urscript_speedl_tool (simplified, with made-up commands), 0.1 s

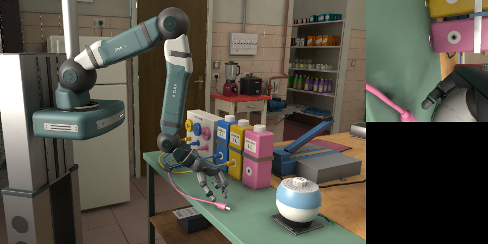R 119 451 930, 35 77 -54, 84 0 54, 16, tips 15 25 124, 15 69 126, 6 44 74. Base. Camera 488, 0 22 98, 100 -1 0

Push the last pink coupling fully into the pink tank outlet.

speedl(in_tool([0.004, 0.000, 0.045, 0.01, 0.00, 0.02]), a=5)
rq_move(212)
set_thumb([0.000, 0.000, 0.000])
set_index([0.000, 0.000, 0.000])
set_middle([0.000, 0.000, 0.000])
set_base([0.000, 0.000, 0.00])
